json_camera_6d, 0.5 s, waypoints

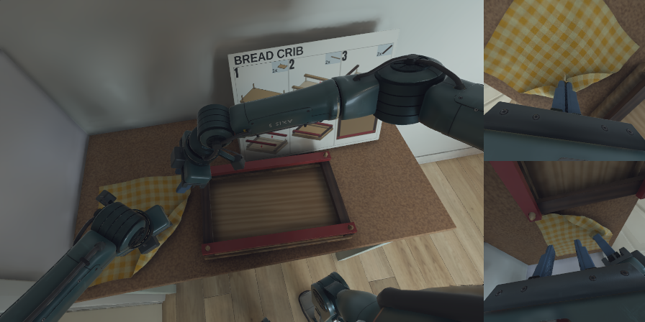R -143 44 577, -47 50 73, 17 86 -48, 38. L -211 169 582, -9 32 94, 82 -51 25, 2. Base. Camera 639, -3 -48 -88
{"right": {"position": [-0.143, 0.044, 0.577], "rotation": [0.867, 0.099, 0.488, 0.171, 0.862, -0.478], "gripper": 0.038}, "left": {"position": [-0.211, 0.169, 0.582], "rotation": [-0.559, -0.801, 0.214, 0.824, -0.508, 0.250], "gripper": 0.002}, "base": [0.000, 0.000, 0.000]}

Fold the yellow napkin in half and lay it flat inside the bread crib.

{"right": {"position": [-0.143, 0.044, 0.577], "rotation": [0.871, 0.095, 0.483, 0.172, 0.860, -0.480], "gripper": 0.038}, "left": {"position": [-0.164, 0.213, 0.594], "rotation": [-0.561, -0.795, 0.230, 0.824, -0.508, 0.251], "gripper": 0.004}, "base": [0.000, 0.000, 0.000]}
